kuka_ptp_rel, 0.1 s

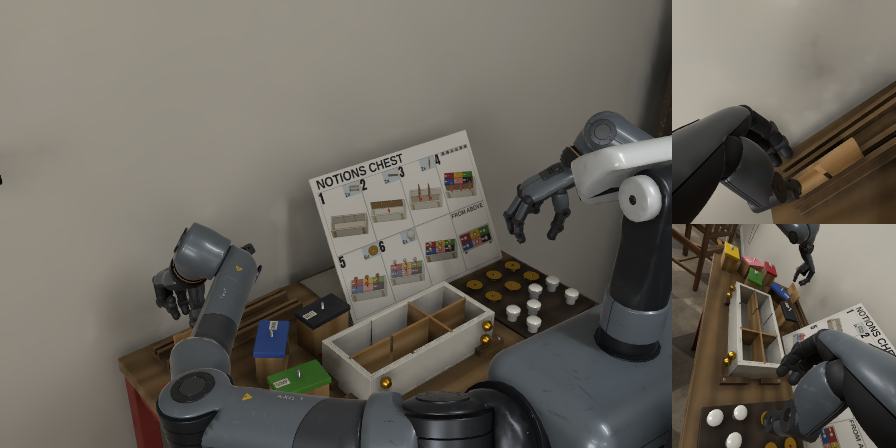R joints 12 82 9 110 112 -81 -35, 496 -351 209, 0 2 -100, 48 88 2, 43, tips 17 17 124, 26 77 125, 6 77 124, -13 40 67. L joints 63 54 -60 81 52 -64 53, 742 250 110, 0 -1 -100, -99 -14 0, 26, tips 17 -26 123, 25 -68 124, 6 -68 125, -13 -40 66. Torso joints 585. Base. Camera -333 623 936, 73 -47 -50, -54 -84 0

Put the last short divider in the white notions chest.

R: PTP_REL {A1 0.09, A2 -0.01, A3 -0.11, A4 -0.03, A5 -0.03, A6 0.01, A7 0.00}
R: GRIP(43.5)
L: PTP_REL {A1 -0.78, A2 -0.67, A3 -0.35, A4 -0.74, A5 -0.84, A6 1.02, A7 0.25}
L: GRIP(25.6)
